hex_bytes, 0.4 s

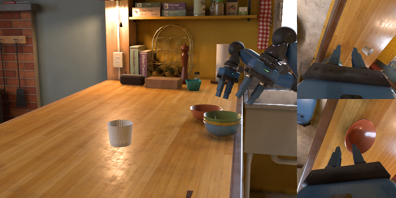R 342 324 1617, -30 94 -15, -85 -33 -41, 36. L 315 236 1133, -52 85 -1, -85 -52 -7, 36. Camera 1368, 0 21 98, 100 1 0

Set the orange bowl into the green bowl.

7D87F58688008008009EC7FF8008008008008009DB
